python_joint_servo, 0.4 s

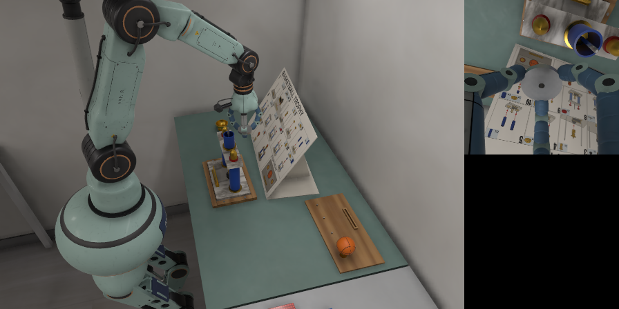R joints -19 10 113 -3 49 -54, 394 132 291, 1 0 -100, 27 96 0, 42, tips 0 -29 146, 25 15 146, -25 14 146. Torso joints 291. Base. Camera 173 -779 1010, 14 73 -66, 97 -22 -4
arm.servo_j([-0.327, 0.179, 1.981, -0.058, 0.859, -0.935])
arm.gripper.move(0.042)
arm.move_thumb(0.000, -0.029, 0.146)
arm.move_index(0.025, 0.015, 0.146)
arm.move_middle(-0.025, 0.014, 0.146)
torso.move(0.291)
base.move(0.000, 0.000, 0.000)

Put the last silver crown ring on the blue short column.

arm.servo_j([-0.475, 0.137, 1.985, -0.068, 0.906, -0.775])
arm.gripper.move(0.027)
arm.move_thumb(0.000, -0.020, 0.142)
arm.move_index(0.013, 0.007, 0.142)
arm.move_middle(-0.013, 0.007, 0.142)
